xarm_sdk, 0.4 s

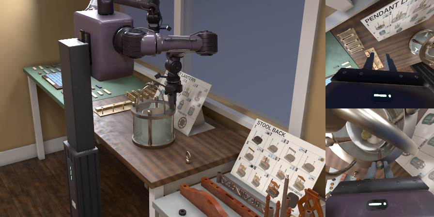R 371 -67 202, 0 0 -100, 82 57 0, 22. L 502 326 366, 0 0 -100, -49 -87 0, 32. Base. Camera -731 -1683 990, 50 78 -38, 84 -54 0
right.set_servo_cartesian([371.1, -67.3, 201.5, -180.0, -0.2, 125.0])
right.set_gripper_position(167)
left.set_servo_cartesian([502.0, 325.9, 365.8, 179.8, 0.2, -29.4])
left.set_gripper_position(246)
base.move(0.0, 0.0, 0.0)

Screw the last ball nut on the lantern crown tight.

right.set_servo_cartesian([370.9, -66.8, 201.0, -180.0, 0.0, 70.4])
right.set_gripper_position(90)
left.set_servo_cartesian([502.4, 326.4, 365.9, 179.9, 0.1, -29.4])
base.move(-0.1, 0.0, 0.0)
